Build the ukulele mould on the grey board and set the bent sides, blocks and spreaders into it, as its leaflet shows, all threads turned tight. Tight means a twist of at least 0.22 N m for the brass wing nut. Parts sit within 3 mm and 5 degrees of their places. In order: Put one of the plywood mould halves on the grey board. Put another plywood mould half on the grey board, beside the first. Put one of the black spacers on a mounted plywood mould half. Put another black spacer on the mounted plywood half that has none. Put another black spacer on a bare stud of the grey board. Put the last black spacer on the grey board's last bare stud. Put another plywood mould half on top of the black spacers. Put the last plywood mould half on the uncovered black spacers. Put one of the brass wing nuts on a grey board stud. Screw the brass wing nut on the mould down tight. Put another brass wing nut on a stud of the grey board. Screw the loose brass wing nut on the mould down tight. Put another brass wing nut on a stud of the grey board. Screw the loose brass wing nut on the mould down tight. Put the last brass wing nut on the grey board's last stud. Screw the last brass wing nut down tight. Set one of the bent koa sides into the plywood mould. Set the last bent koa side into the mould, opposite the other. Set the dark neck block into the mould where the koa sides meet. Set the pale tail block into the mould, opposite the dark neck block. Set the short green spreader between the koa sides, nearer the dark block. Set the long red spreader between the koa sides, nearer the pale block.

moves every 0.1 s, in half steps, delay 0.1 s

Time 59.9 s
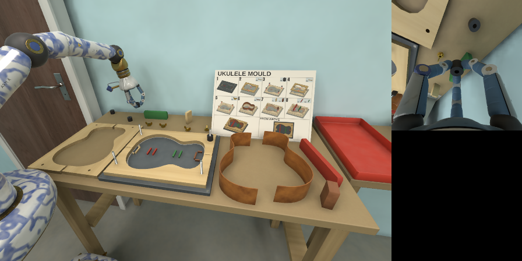C531 R419589467517598506519491598019t500482646i516509646m485508646e372508391

R575496396
R576496395
R576496395498502503500
R576496395
R576496397
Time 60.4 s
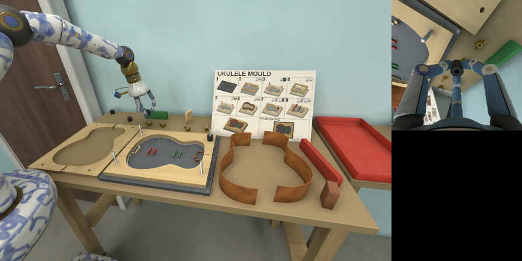C531 R437588443517598506520491598019t500482646i516509646m485508646e378498380

R578496396497500500500
R576496395
R576496395
R575496396499500502500
R576498397
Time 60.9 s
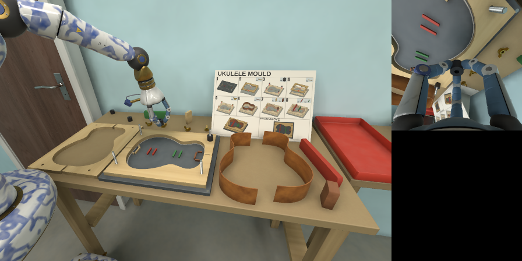C531 R457587415516599505520492598019t500482646i516509646m485508646e387492369

R576496397
R576496395497500500500
R576496395
R576498397t501513494m512490493
R576498397499502502500
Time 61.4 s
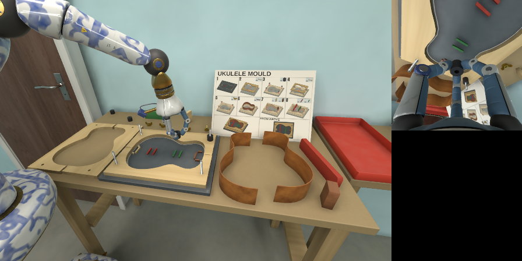C531 R477587388515599504520493598019t500482646i516509646m485508646e398493358

R572500399e549522469
R563506412e542524475
R550512432
R529514459
R513512483
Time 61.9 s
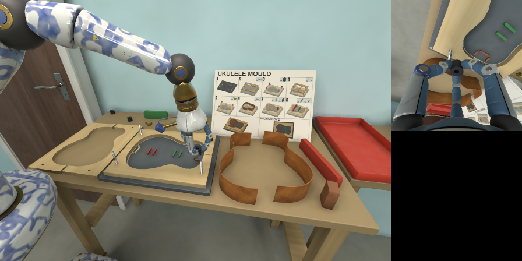C531 R494588364514599503520494598019t500482646i516509646m485508646e410498351

R502508497
R500502500
hold
hold
hold
hold
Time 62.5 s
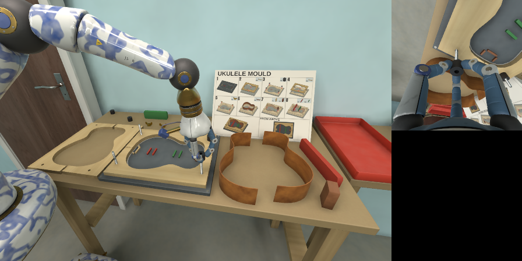C531 R496590362514599503521494598019t500482646i516509646m485508646e411499350

hold
R497500500
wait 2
Rt501513493m512492493
hold
R500500500
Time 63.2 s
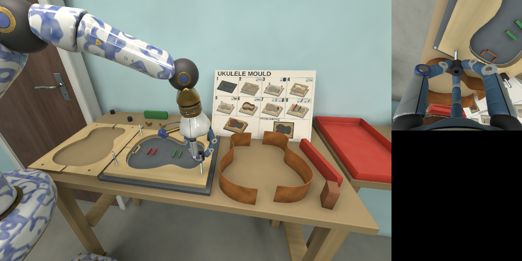C531 R495590362514599503521494598019t500482646i516509646m485508646e411499350

R501502498499498502500
R501504498498498503500
R501506498498500503500
R501508498
R500508500
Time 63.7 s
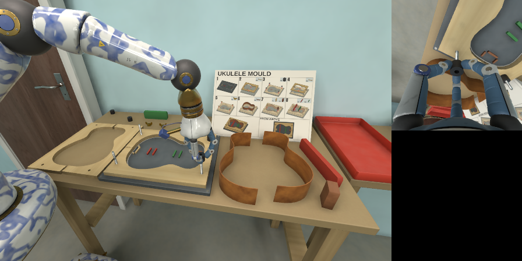C531 R495591362512599502520496598019t500482646i516509646m485508646e412500350

R500508500
R500508500
R500508500
R500508500
R500510500
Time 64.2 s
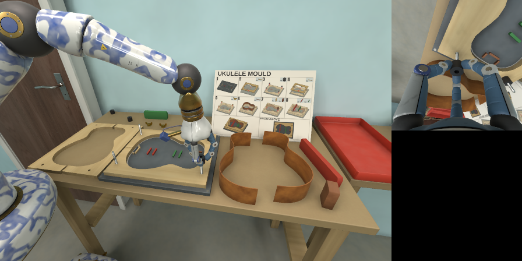C531 R496593362512599502520496598019t500482646i516509646m485508646e413501350

R500512500
R500512500
R500510500
R498510499
R498512499
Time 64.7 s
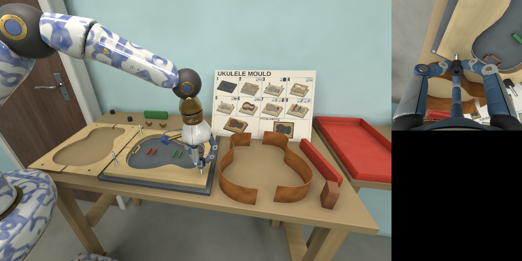C531 R496596362512599502520496598019t500482646i516509646m485508646e414502351

R500512500
R500512500
R500510500
R500510500
R500510500
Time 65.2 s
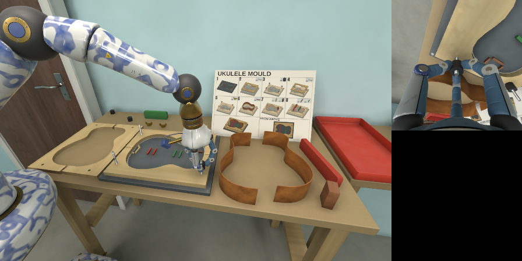C531 R496599362512599502520496598019t500482646i516509646m485508646e414503351

R500510500
R500510500
R500512500
R500512500
R500510500
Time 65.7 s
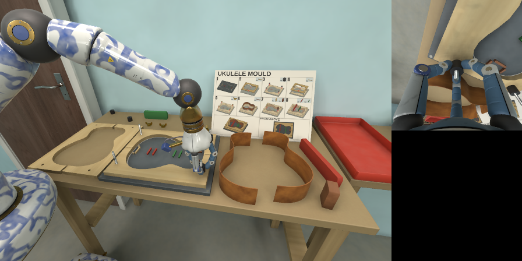C531 R496602362512599502520496598019t500482646i516509646m485508646e415505351

R498510499
R498510499
R500508500
Rt501514493i485489491m511492494
R500502500
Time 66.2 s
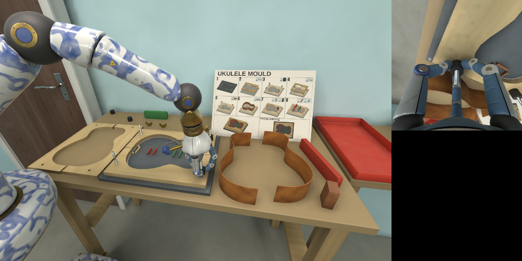C531 R496605362512599502520496598019t500482646i516509646m485508646e416505351

Rt501513494
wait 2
Rt501507497i492495496m506496497
R500500500t500501500i499500500m501500500
Rt500499500i501500500m499500500
R500498500t500498500i501501500m499501500
R500490500i502501500m498501500
R500476500t500498500i502501500m498501500
